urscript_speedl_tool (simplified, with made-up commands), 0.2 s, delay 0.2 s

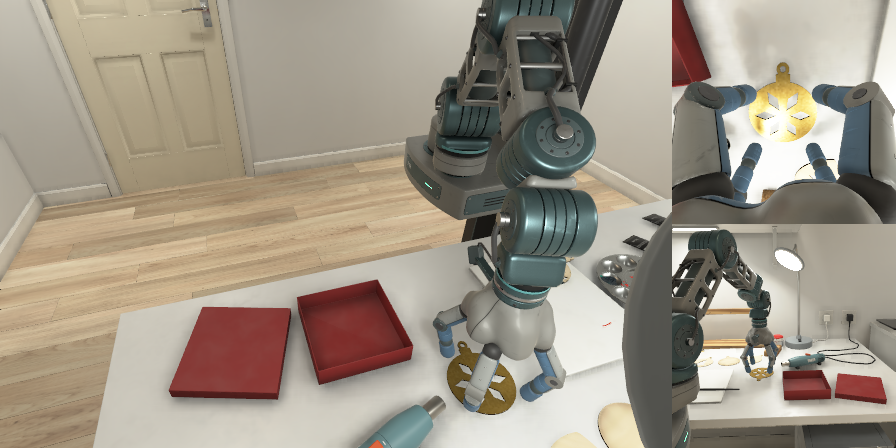R 211 492 316, 0 100 1, 81 0 -58, 95, tips 0 -56 157, 57 0 157, 0 57 158, -57 0 158. Camera 1287, -1 59 80, 100 1 0

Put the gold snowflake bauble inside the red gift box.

speedl(in_tool([-0.001, -0.001, 0.027, 0.00, 0.00, 0.00]), a=5)
rq_move(105)
set_thumb([0.000, 0.000, 0.000])
set_index([0.000, 0.000, 0.000])
set_middle([0.000, 0.000, 0.000])
set_ring([0.000, 0.000, 0.000])
